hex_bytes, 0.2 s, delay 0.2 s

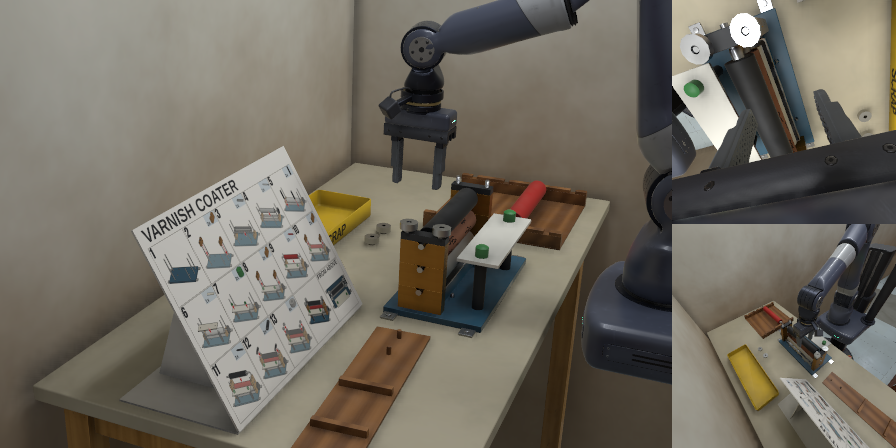R 144 495 1473, -1 100 0, -90 -1 43, 60. Base. Camera 705, 1 37 93, 100 -2 0

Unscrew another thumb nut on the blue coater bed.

90B69983A8017FC98F748800800800
